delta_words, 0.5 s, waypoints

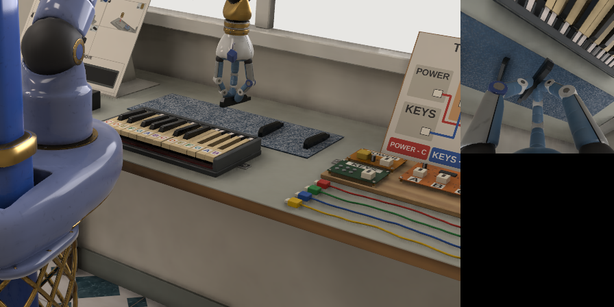R 32 516 1756, -1 100 -1, -82 0 57, 5, tips 0 -16 146, 4 6 145, -7 5 144. Base. Camera 611, 2 35 94, 100 -5 0

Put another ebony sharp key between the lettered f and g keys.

R left 36 near 122 tipnear 4 ccw 1 tipleft 2 open 10t500522487i476483478m523486482 B500500500
